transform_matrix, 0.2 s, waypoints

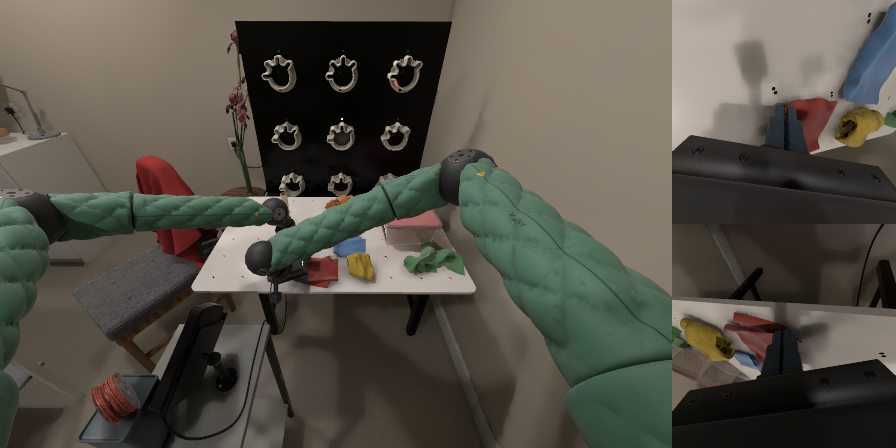R 670 128 22, 40 -37 -84, -4 91 -42, 2. L 772 132 22, -3 -43 -90, 4 -90 43, 3. Base. Head 2 36. Camera 152 7 634, 80 3 -60, 4 -100 0
right matrix: -0.916 -0.041 0.399 0.670 -0.203 0.905 -0.373 0.128 -0.346 -0.422 -0.838 0.022; gripper: 0.002
left matrix: 0.999 0.042 -0.025 0.772 0.027 -0.903 -0.428 0.132 -0.041 0.427 -0.904 0.022; gripper: 0.003
base: 0.000 0.000 0.000
head: 0.035 0.630

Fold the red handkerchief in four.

right matrix: -0.916 -0.042 0.399 0.670 -0.203 0.905 -0.373 0.132 -0.345 -0.423 -0.838 0.026; gripper: 0.032
left matrix: 0.999 0.042 -0.027 0.772 0.027 -0.903 -0.429 0.136 -0.042 0.428 -0.903 0.025; gripper: 0.032
head: 0.034 0.628
